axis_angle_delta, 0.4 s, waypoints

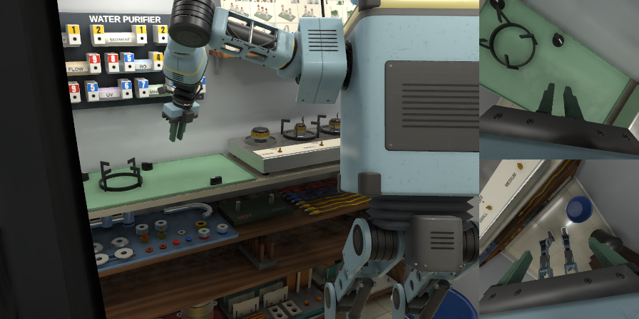R 310 -97 1053, 1 0 -100, 0 -100 0, 110. L 249 655 929, 23 24 -94, 74 -67 1, 19. Base. Camera -1009 421 1287, 95 2 -33, 2 -100 1

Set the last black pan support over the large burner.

right position: 0.0 0.0 0.0
left position: -7.7 10.9 -2.7; rotation: 0.00 0.03 1.00 17.0
